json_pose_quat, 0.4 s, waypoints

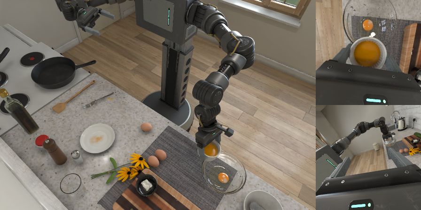R 474 -46 408, -18 98 -7, 97 16 -19, 110. L 574 635 131, 12 34 -93, 98 -20 5, 89. Camera 1055 721 959, -50 -38 -77, -62 78 1
{"right": {"position": [0.474, -0.046, 0.408], "rotation": [0.562, -0.521, -0.514, -0.385], "gripper": 0.110}, "left": {"position": [0.574, 0.635, 0.131], "rotation": [0.095, -0.757, -0.627, -0.156], "gripper": 0.089}}

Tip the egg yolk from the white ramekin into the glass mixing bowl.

{"right": {"position": [0.473, -0.047, 0.408], "rotation": [0.563, -0.520, -0.514, -0.385]}, "left": {"position": [0.572, 0.653, 0.131], "rotation": [0.098, -0.740, -0.647, -0.157], "gripper": 0.079}}
